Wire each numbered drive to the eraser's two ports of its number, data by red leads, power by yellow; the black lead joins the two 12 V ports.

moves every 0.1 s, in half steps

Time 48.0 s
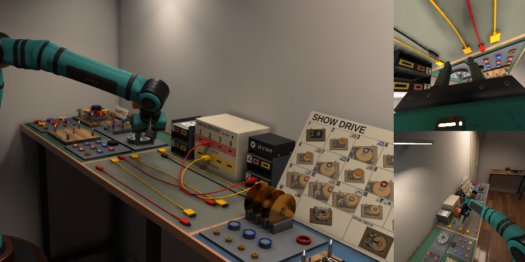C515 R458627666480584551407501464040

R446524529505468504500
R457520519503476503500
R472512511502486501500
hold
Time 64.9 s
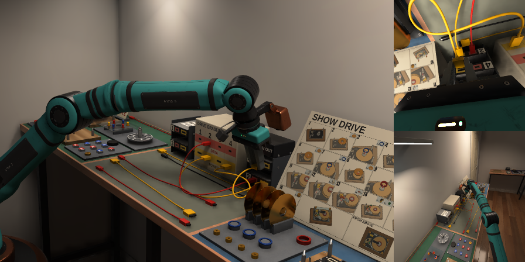C515 R549618590527594521440500580023

R508498508
R509498511
R511498511
R511498511
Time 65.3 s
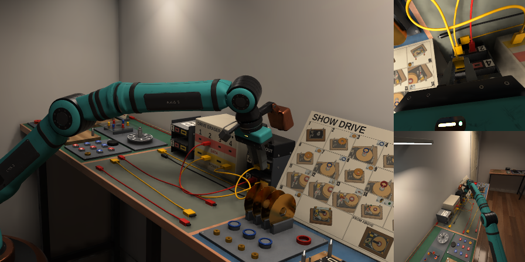C515 R551618591527594520440500580023

R513498512
R517498515
R520500516
R522500517
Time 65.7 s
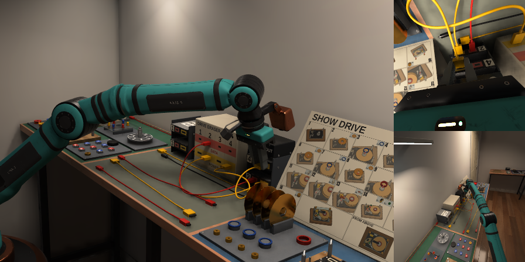C515 R551618591524595519439499580023

hold
R520500516
hold
hold
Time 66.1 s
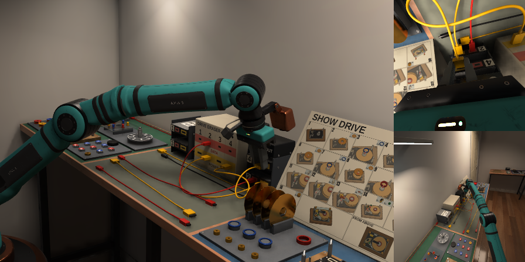C515 R551618592523595519439499579022

R506500508505502489500
R496500499
R492500498507502489500
R496498501
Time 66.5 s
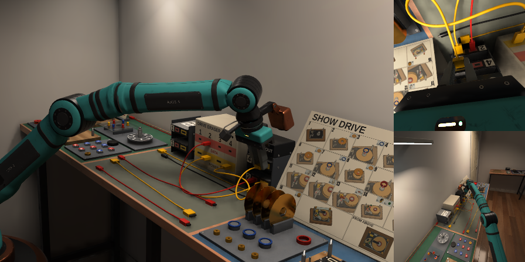C515 R551618592528594520440501580022

R505498512
R515498521503500497500
R518500524
R520500524505500495500
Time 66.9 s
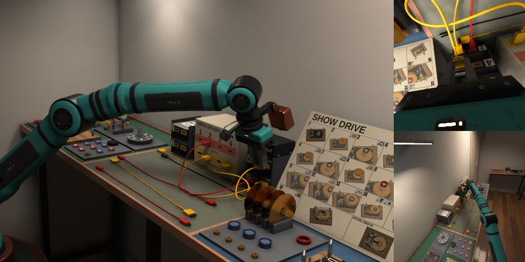C515 R551618592527594520440500580022

hold
R519500520
hold
hold
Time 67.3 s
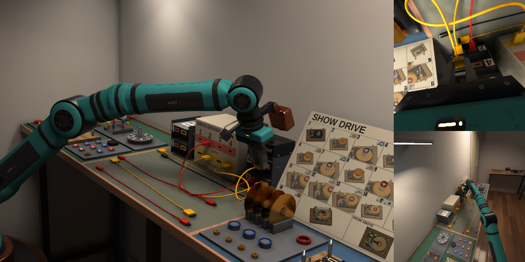C515 R551618592526594520440500580022

hold
R506500508499500489500
R496498501492500485500
R492498498
R493498502
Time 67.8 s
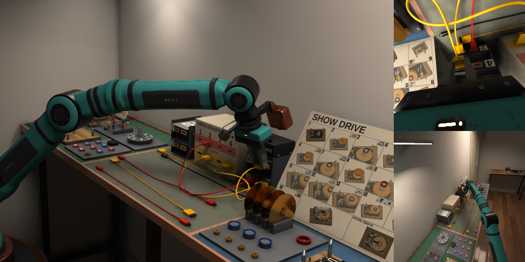C515 R551618592531594516440506580022

R503498511501498496500
R513500520501498496500
R516500523
R518500524
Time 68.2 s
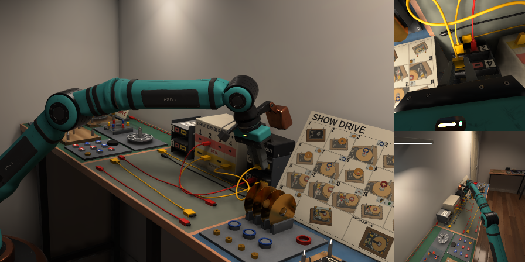C515 R551618592531594516440506580022

hold
hold
hold
R504500507
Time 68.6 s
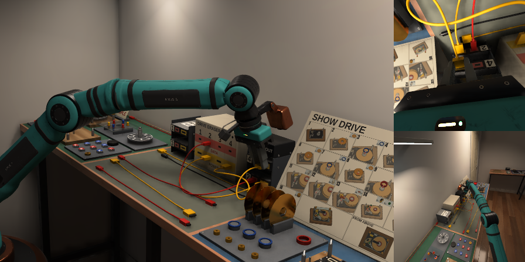C515 R551618592530594515440506580022

R496498501502500494500
R492498498
R495498503
R505498512
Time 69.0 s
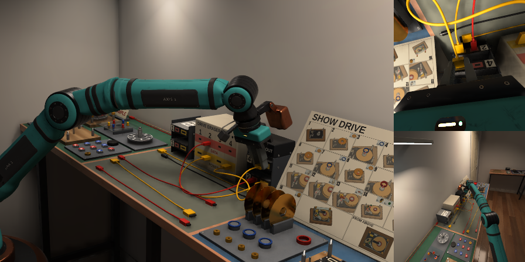C515 R551618592532593516441507580022

R513500520503498497500
R518500524
R522500527
hold
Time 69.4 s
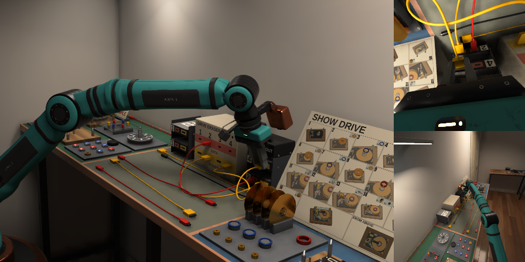C515 R552618592531594515441507580022

hold
hold
hold
hold
hold
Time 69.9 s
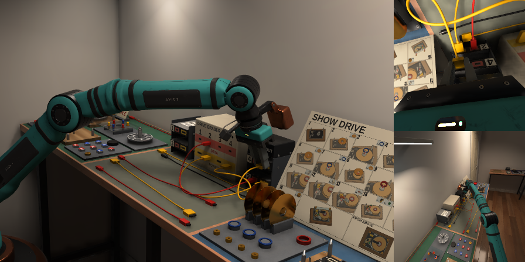C515 R552618593531594515441507580022

R512500516
R504500509
R495500503
R493500502
R493500504503498497511
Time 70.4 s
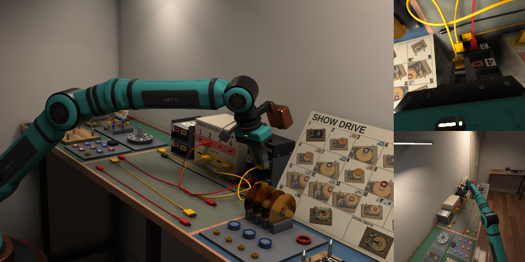C515 R552618593533593516441507580022

R494500507
R496500507
hold
hold
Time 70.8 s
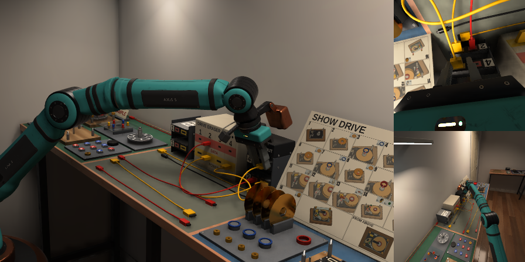C515 R552619594533593517440507580033

hold
hold
hold
hold
hold
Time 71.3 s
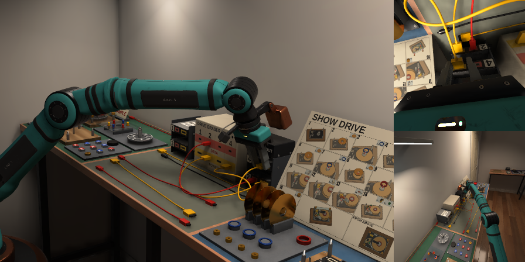C515 R552619593533593517440507580033

R490480497501498498500
R479464500501494498503
R455448513502484499500
R433444531503474497500
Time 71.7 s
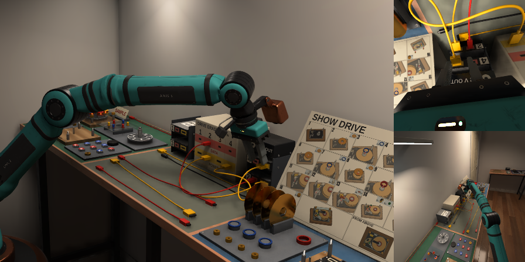C515 R548614594533592519436507577036

R415456553505464497500
R406472570505458497500
R405488582507456498500
R406496586509454498500
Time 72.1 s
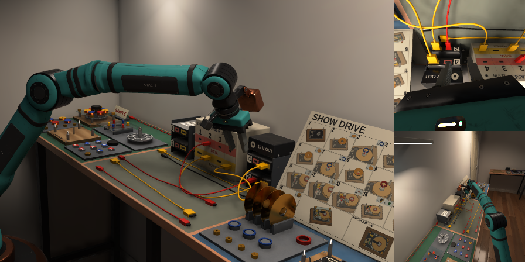C515 R534610605529591529420506560036

R405498588509454498500
R405498588509454498500
R409500591508454500500
R408500593508454500500
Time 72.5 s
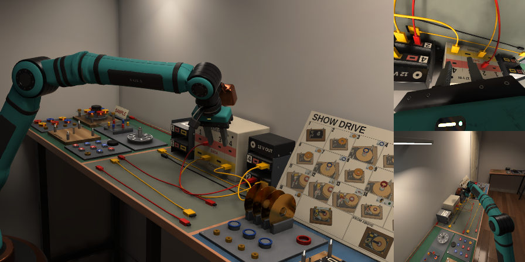C515 R519610620521589540408505538036

R412502594508454502500
R412504594508454502500
R414506595508454502500
R416510595508454502500
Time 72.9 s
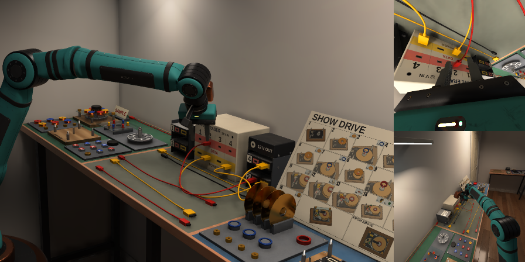C515 R505611636509588547401504513036

R418516596510454503500
R420522594509454505500
R423532593507454504500
R425540591507454504500
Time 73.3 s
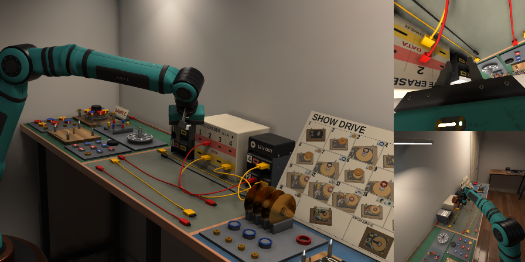C515 R493616652495585552401502487036

R428548590507454504500
R431554587507454506500
R435554584507458506500
R440550577505462505500
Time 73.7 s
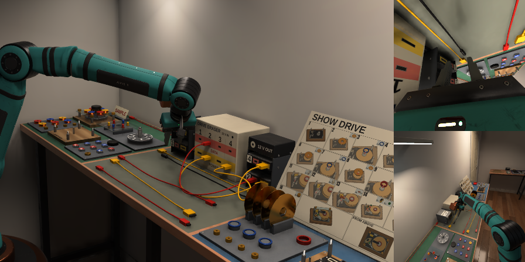C515 R482625666480583552407501462036

R448540562505470504500
R461530545503478503500
R474518526
hold
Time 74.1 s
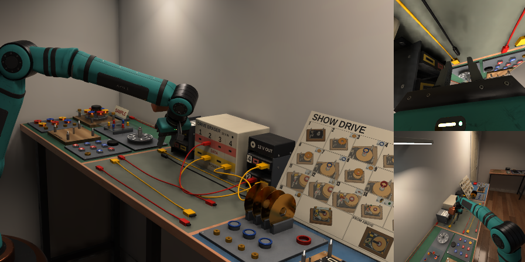C515 R476630674472582550413500452036

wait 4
R498496499
hold
hold
R495508503
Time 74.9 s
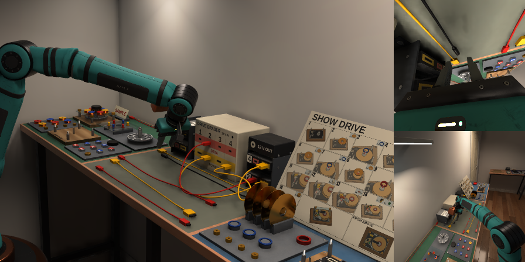C515 R476630674472582550413500452036

R493520509500502500500
R490536514
R489546516
R491544510500502500500
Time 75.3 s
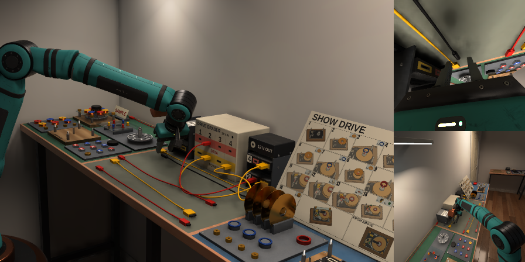C515 R475637676472582551412500452036

R495538505
R496520501
hold
hold
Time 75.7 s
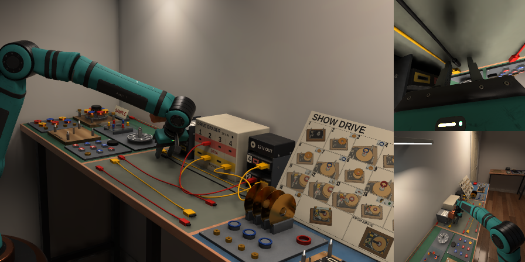C515 R475641676473582551412500453036

R498498499500500500464
hold
R498498499
hold
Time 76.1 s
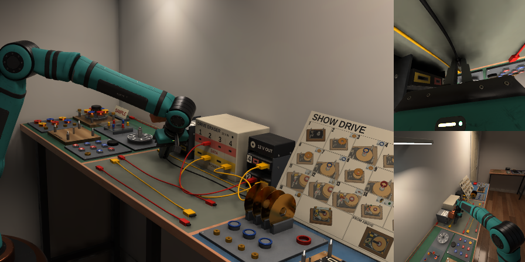C515 R475641676473582551412500453010

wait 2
R495478503501502498500
R490458506501504498500
R473426513501508498500
R457406521500512500500
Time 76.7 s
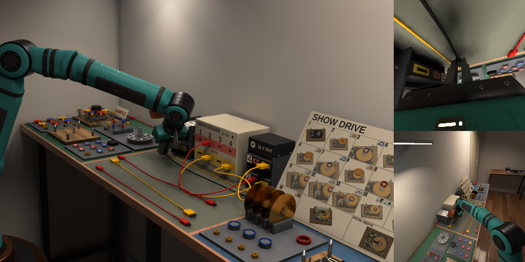C515 R474636677474582551411500455010

R437392533500518500500
R425388539500520500500
R417388546500520500500
R414388547500520500500
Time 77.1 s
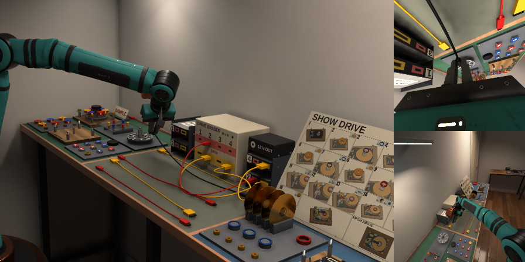C515 R463618683480582553407500464010

R413390546500520500500
R413390546502520501500
R413392546502520501500
R413392546502520501500
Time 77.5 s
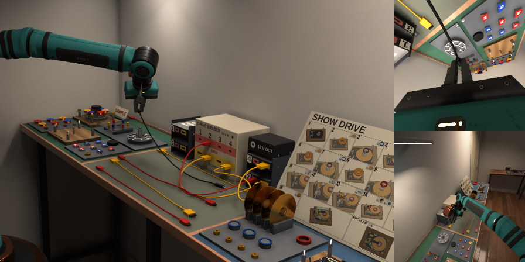C515 R449601691486582555403500475010

R413390546500520500500
R413390546500520500500
R413390546500520500500
R413390545502520499500
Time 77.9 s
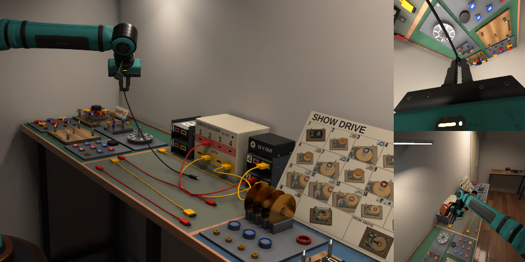C515 R436583699492582556401500487010

R417388539502522499500
R430394527502526499500
R478424488500530500500
R531464446500532500500
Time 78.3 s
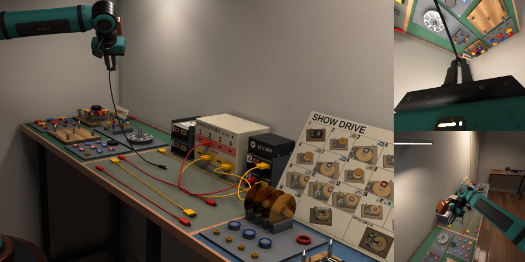C515 R424566704501582557400500501010

R575502415500530500500
R595524402500526500500
R600534399500524500500
R600538399500522500500
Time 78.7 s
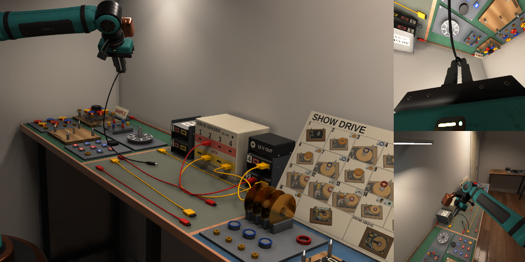C515 R438568690509582557401500517010

R600538399500522500500
R600536399499522498500
R602536400498522499500
R602538400498522499500
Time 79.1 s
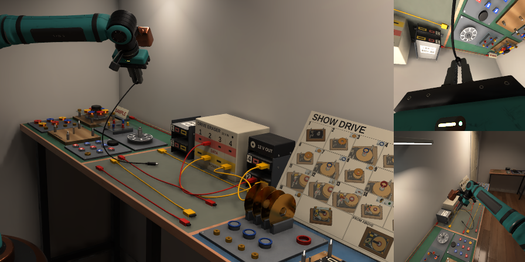C515 R455574673516582556404500529010

R602538400498522499500
R600538399499522498500
R600536399499524498500
R600536399501524498500
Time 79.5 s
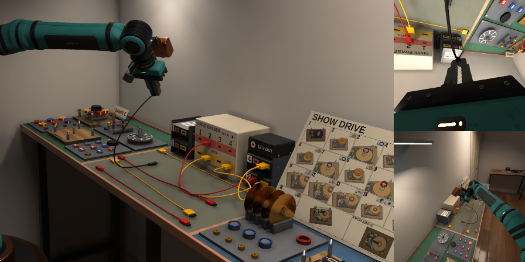C515 R471581656523582553409500541010

R600536401500524500500
R600536399500524500500
R600536401498524499500
R600536399499524498500
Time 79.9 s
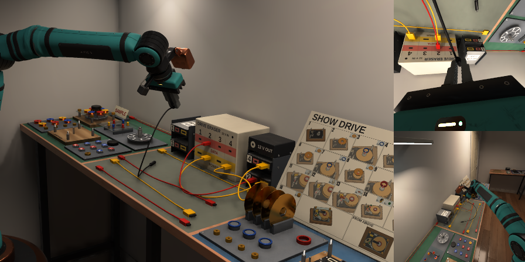C515 R488587640530582549415499553010

R600536401499524498500
R600536399501524498500
R600536401501524498500
R600536399500524500500
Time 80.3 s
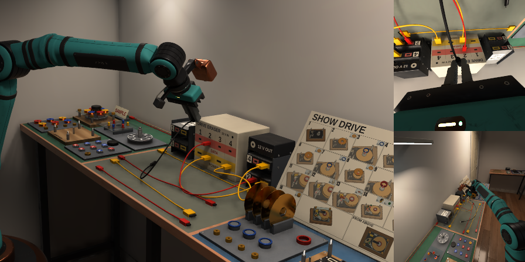C515 R505594623536582545423499564010

R600534401498524499500
R600534401498524499500
R600534407499524498500
R597534419501522498500
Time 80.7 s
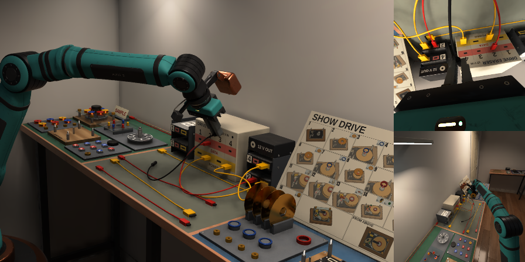C515 R522600607542582539432499573010

R592532451501520498500
R581528483501514498500
R566520510499510498500
R546510521
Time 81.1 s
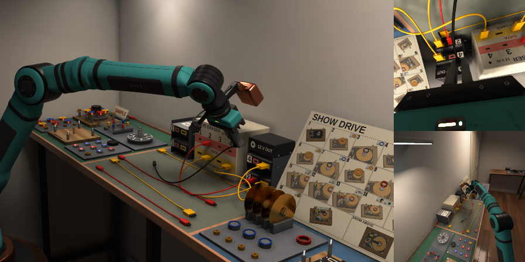C515 R536605601546582535439500579010

R526502518
hold
hold
hold
R498498501
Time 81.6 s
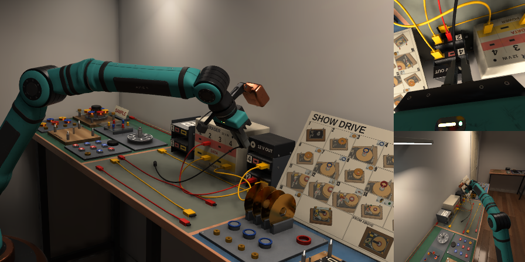C515 R540606603546582534440500580010

R497500503
R500500506
R504498507
R508496508
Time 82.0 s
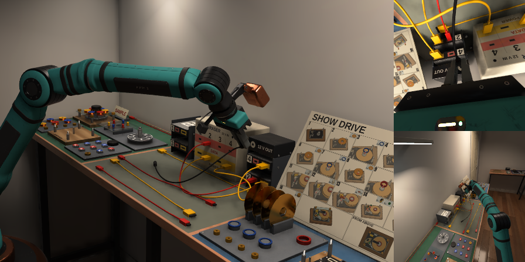C515 R540606604546582534440500580010

R510496509
R511498511
R511498513
R514498516
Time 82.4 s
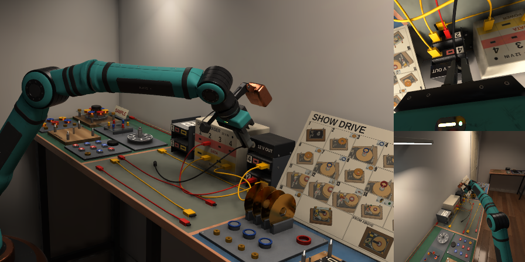C515 R542606605546582534440500580010

R516500517
R518500519
R516500517
R513500514
